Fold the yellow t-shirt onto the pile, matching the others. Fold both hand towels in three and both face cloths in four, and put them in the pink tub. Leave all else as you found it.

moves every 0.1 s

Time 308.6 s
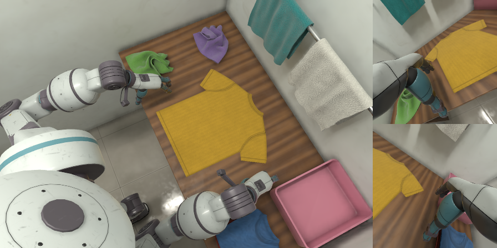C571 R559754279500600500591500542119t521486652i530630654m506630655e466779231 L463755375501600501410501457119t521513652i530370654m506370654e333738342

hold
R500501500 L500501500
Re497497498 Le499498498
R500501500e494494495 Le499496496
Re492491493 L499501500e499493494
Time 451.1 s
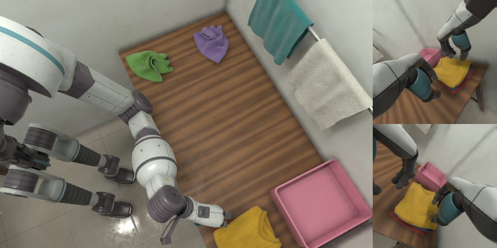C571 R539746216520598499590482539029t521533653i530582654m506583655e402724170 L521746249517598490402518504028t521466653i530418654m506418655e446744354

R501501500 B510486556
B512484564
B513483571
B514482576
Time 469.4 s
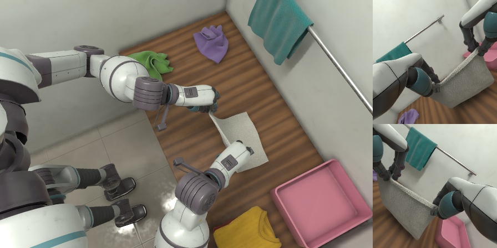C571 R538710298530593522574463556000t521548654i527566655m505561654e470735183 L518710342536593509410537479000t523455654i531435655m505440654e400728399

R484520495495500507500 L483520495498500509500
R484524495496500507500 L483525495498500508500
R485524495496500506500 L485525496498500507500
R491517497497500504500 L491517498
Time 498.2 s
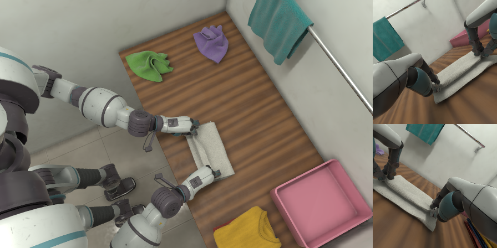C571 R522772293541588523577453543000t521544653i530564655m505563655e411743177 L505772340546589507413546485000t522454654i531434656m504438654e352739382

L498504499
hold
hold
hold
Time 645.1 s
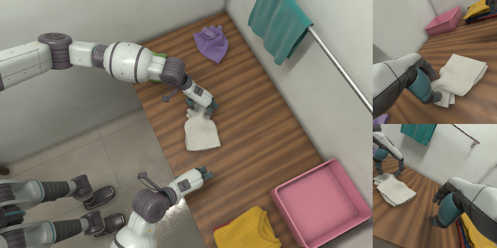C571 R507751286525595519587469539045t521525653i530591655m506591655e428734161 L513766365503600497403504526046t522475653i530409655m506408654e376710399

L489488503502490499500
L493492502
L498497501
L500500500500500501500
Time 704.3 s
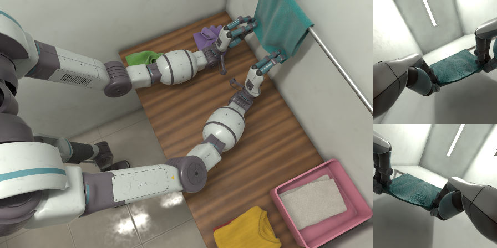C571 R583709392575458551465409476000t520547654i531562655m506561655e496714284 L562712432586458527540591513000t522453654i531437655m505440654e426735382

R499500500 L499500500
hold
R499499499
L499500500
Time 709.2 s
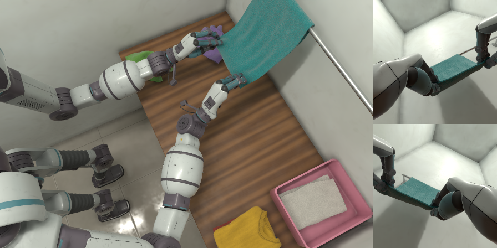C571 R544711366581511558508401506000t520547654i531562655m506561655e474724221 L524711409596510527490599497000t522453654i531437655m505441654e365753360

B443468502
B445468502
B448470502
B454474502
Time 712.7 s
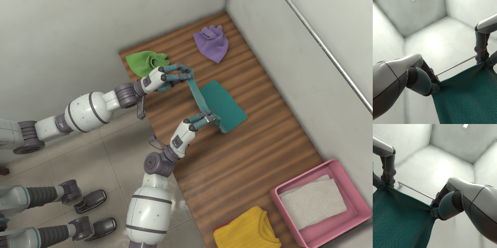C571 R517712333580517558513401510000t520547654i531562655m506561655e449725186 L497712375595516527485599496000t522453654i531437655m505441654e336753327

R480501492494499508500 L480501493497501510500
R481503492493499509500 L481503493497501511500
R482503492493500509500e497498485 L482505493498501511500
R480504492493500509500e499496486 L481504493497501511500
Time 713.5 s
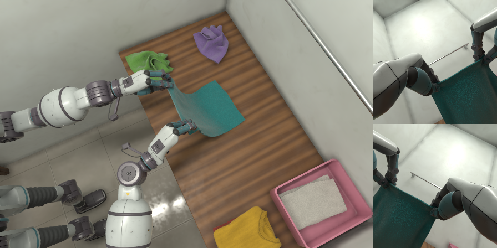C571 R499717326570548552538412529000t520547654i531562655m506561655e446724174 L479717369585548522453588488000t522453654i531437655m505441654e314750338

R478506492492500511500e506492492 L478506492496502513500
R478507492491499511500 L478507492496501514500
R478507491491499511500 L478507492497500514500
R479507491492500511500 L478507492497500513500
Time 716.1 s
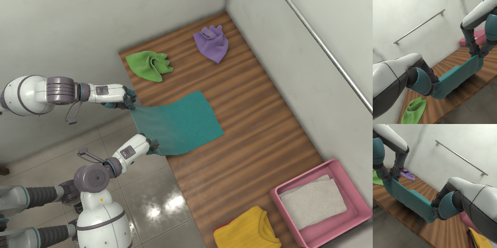C571 R463732311528593525574462555000t520547654i531562655m506561655e449720173 L443732354538592506410538477000t522453654i531437655m505441653e296739357

R490505493500500504500 L489505495497500503500
R493507495499500504500 L493506496497501503500
R495508497498500505500 L495508497498501504500
R496510498497500505500e502498500 L496510499499500505500
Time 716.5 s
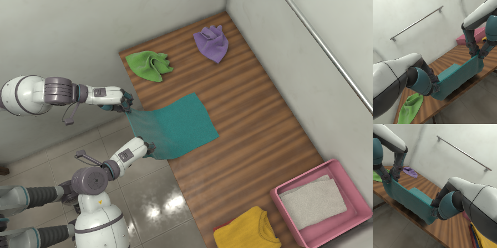C571 R460735309523595523577468556000t520547654i531562655m506561655e447721171 L440735352533594503408533477000t522453654i531437655m505441653e293738357

R496514499497500504500e502499500 L496514499499500506500
R497517499497499504500 L497516499498501506500
R498519499496499505500 L498519499498501506500
R500517499496500505500 L499518500499500505500
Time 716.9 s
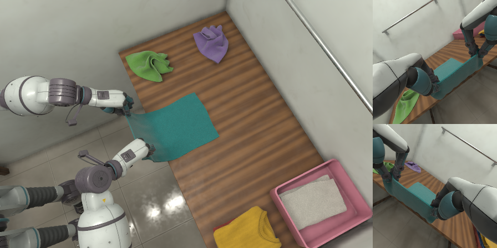C571 R458742309516597518578476558000t520547654i531562655m506561655e448721171 L438742351525597500406524477000t522453654i531437655m505441653e294738358

R500517500496500505500 L500517500499500506500
R501516500496500505500 L501516500499500507500
R502515500496499505500 L502515501499501507500
R503515501496499505500 L502515501498501507500
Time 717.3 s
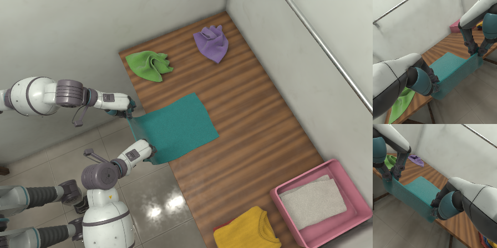C571 R458748309510599514579484559000t520547654i531562655m506561655e447722173 L438748351517599499404516477000t522453654i531437655m505441653e297738359

R503514501496500506500 L502513502498500507500
R503512501496500506500e506497505 L503512501498500507500
R504509502496499506500 L504510502498501507500
R505507503496499506500 L505507503499501507500
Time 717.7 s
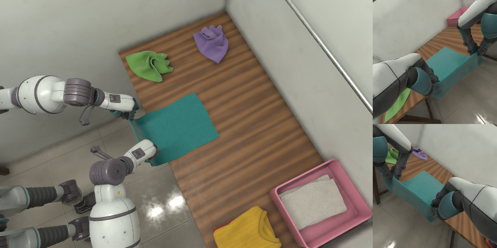C571 R459754309501600507580495560000t520547654i531562655m506561655e449721175 L439754352506600496403505477000t522453654i531437655m505441653e302739361

R508505504496500506500 L508505504499500507500
R510504505496500506500 L510504505498500507500
R513503506495499506500 L512503506498500507500
R514503506495499506500 L513503507498501507500
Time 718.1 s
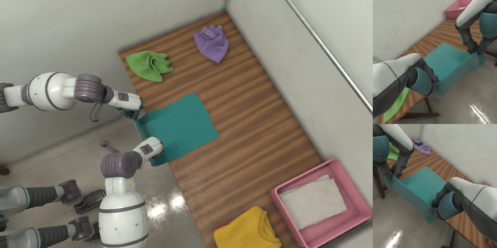C571 R463756311492600500579506561000t520547654i531562655m506561655e452720180 L443756353496600493403495477000t522453654i531438655m505441653e312739364

R514503507496500505500 L514504507499501507500
R514504507496500505500 L514505506499500507500
R514505506496500506500 L514505506499500507500
R515505507496499506500 L515505507498501507500
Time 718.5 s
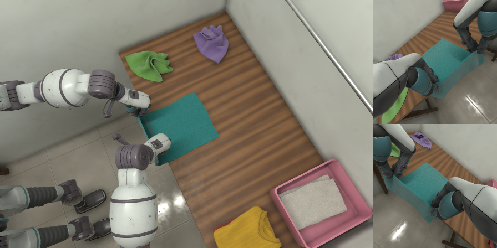C571 R468758314484599494578516560000t520547654i531562655m506561655e455719186 L449758356486599492404484478000t522453654i531438655m505441653e323739366

R516506507496499505500 L516506507498501507500
R516507508496500505500e509494515 L516507508499500507500
R516507508496500505500 L515507508499500507500
R516507507496500505500 L515507507499501506500
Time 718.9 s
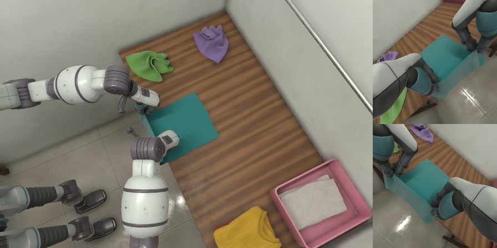C571 R474760316477597489576525560000t520547654i531562655m506561655e459717192 L454760359477597489406475479000t522453654i531438655m505441653e334737368

R515508506496500505500 L514508507499501506500
R514508507497499505500 L513508507499500506500
R514509507497499504500 L513509506499500505500
R514509506497500504500 L513509506499500505500
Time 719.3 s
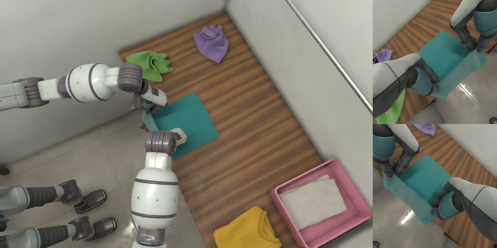C571 R480764319470594483573534558000t520547654i531562655m506561655e461716198 L460764361468594487408466480000t522453654i531438655m505441653e344736368

R513509506497500504500 L512509506499500505500
R513509505497500504500 L512509506499500505500
R512510505496500504500 L512510506499501505500
R512509505497500504500 L512509506499501505500
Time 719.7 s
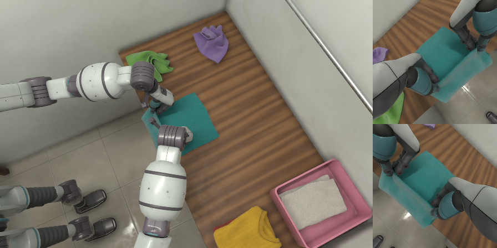C571 R485768321463590478571542556000t520547654i531562655m506561655e462715205 L465768364460591486411458481000t522453654i531438655m505441653e352734368

R512510505497499504500 L511510506499500505500
R512511505497499503500 L511510506499500504500
R511511505497500503500 L511510505499500504500
R511510505497500503500 L510510505499501504500
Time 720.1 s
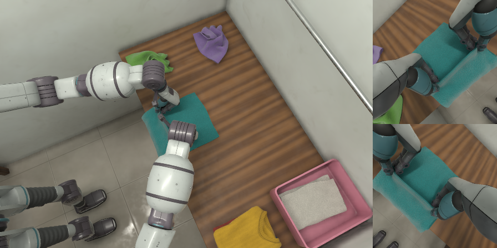C571 R489772323458587474568549555000t520547654i531562655m506561655e463714211 L470772366454587484414452482000t522453654i531438655m505441653e360732367

R507506503 L506507503500501503500
R503502501
hold
hold
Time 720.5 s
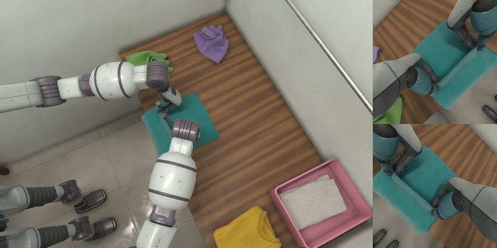C571 R490773324458587473567550554000t520547654i531562655m506561655e463713214 L471773366452586484415450483000t522453654i531438655m505441653e363731367

R500500499500500500500
hold
R501501499t505530487i497481491m501492495 Lt503470487i497519492m501505497
R502501499501500499500t503511495i498498498m500506499 L501500500500500499500t501489494i498502498m501492500
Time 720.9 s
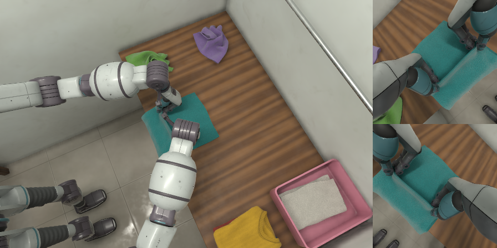C571 R490773324457586473567550554000t521548654i533562655m505561655e463713214 L471773366452587484415450483000t522453654i532438655m505441653e363732367

R503501499t501489499i499516501m500516500 L502500500t500511499i499484500m500479502
R502501498t500480500i498521501m500521500 L502501499500500499500t500518499i499477501m500473502
R502501498501500499500t501477501i498521500m501518500 L502501499501500499500t501519500i499476499m500480501
R502501499t500487500i499514498m500513500 L502501499t500512501i499485499
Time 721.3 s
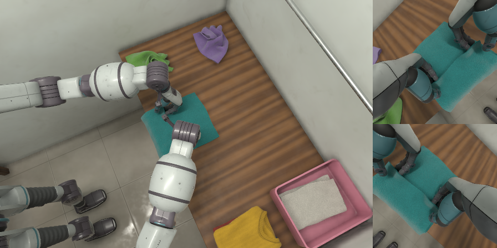C571 R491774323459587475568548555035t521529653i530585656m506583654e463714213 L472774366454587485414452482035t522470653i530415655m505414655e363732367

R502500499501500499500t500497500i499505499 L502500499500500498500t500503500i499495499
R503500499m500503501 L502500499
R504501500501500498500 L503501500501500498500
R507500503502500497500 L507500503501499497500
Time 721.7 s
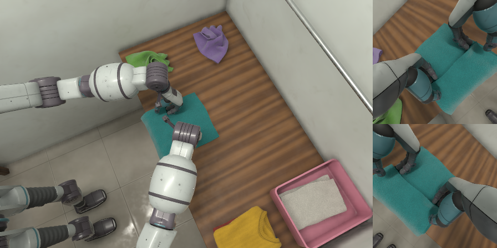C571 R493774323461589476569546556039t521528653i529587655m506588655e463714212 L473774366456589485413454482038t522471653i529412654m506413655e362732367

R509500505502501496500 L510500505501499496500
R511500505502501496500 L511500505501500495500
R510501505503501496500e502497499 L510501504502500495500
R510501505503500495500 L510501505502500495500
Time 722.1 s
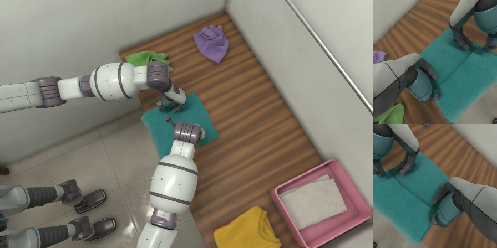C571 R497774326465591479572541556039t521528653i529587655m506588655e463713212 L477774368461591487411459481038t522471653i529413654m506413655e363732366

R510500504503500495500 L510501505502500495500
R510501505503501496500 L510501505501500495500
R511501505503501496500 L510501505501500495500
R510500505502501496500 L510500505502500495500
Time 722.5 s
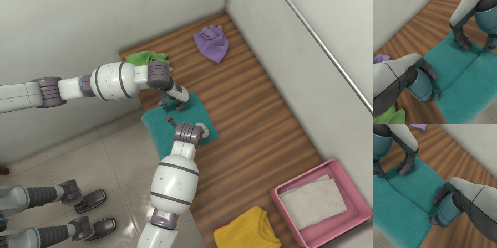C571 R502775328471594483575533557039t521528653i529587655m506588655e464713212 L482775371469594489408467480038t522471653i529413654m506413655e363732366

R510500504502501496500 L510500505502500495500
R510501505503501496500 L510501504501500495500
R511501505503500495500 L511501505501499495500
R514500507503500494500 L513500507502499495500
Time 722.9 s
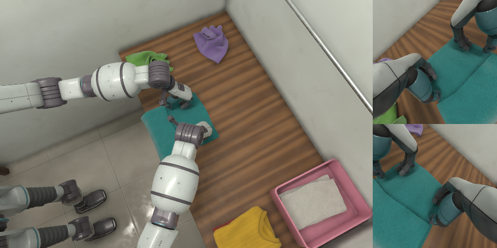C571 R507775330477596487577526558039t521528653i529587655m506588655e463713212 L487775373475596490406474479038t522471653i529413654m506413655e364732366

R517499508503501494500 L515499509503500494500
R517500509504501494500 L516500509503500493500
R516501508503500494500 L515501508502500493500
R516500508503500494500 L515500508502500494500
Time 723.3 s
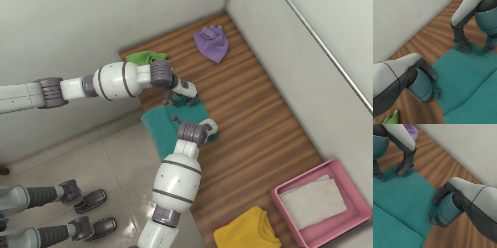C571 R514775333484598490579519558039t521528653i529587655m506588655e464713214 L493775376483598493404482478038t522471653i529413654m506413655e365731365

R517499509504501494500 L515499509503500494500
R517500509504501494500 L516499509503500494500
R516501508503500494500e502498504 L516500509502500493500
R516500508503500494500e503497504 L516500508502500493500
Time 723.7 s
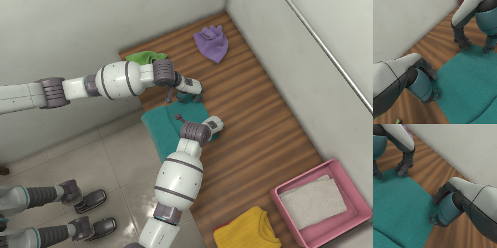C571 R522775338493600496581508558039t521528653i529587655m506588655e464712217 L501775381492600497403492477038t522471653i529413654m506413655e367731365

R517500508503501494500 L515500508502500493500
R517499509504501494500 L515500508503500494500
R513499507503500495500 L511500507502500495500
R507500503 L506500503
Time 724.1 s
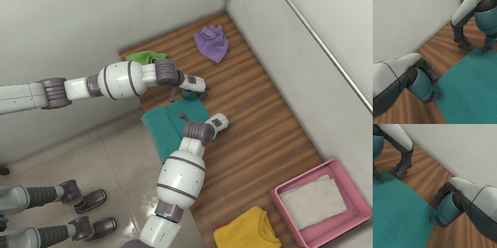C571 R529775341500600500582500558039t521528653i529587655m506588655e464712219 L507775384500600500403500477038t522471653i529413654m506413655e369731364

hold
hold
hold
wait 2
R499501501
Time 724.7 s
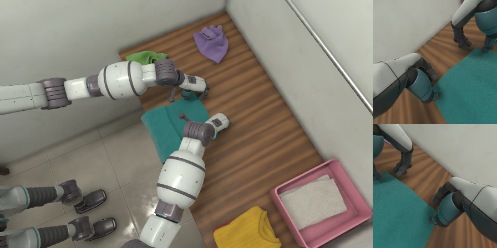C571 R529775341500600500581500558039t521528653i529587655m506588655e464712219 L507775384500600500403500477038t522471653i529413654m506413655e369731364

hold
hold
hold
R501502500 L501503501
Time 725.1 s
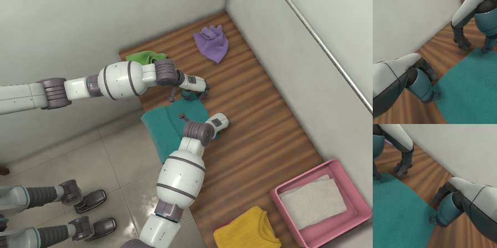C571 R528775341500600500581500558039t521528653i529587655m506588655e464712219 L507775384500600500403500477038t522471653i529413654m506413655e369731364

R501505500 L502506501
R501508500 L503508501
R501508500 L503507501
R501506500 L502505501
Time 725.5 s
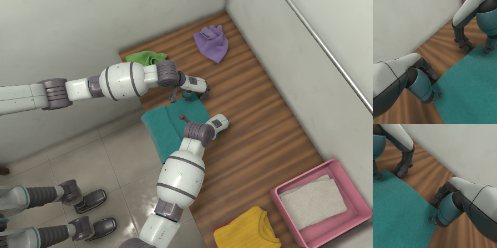C571 R529778341500600500581500558039t521528653i529587655m506588655e463713220 L508778384500600500403500477038t522471653i529413654m506413655e370731364

R500504501 L500505500
R500504500 L500505500
R500504500 L500505500
L500503500
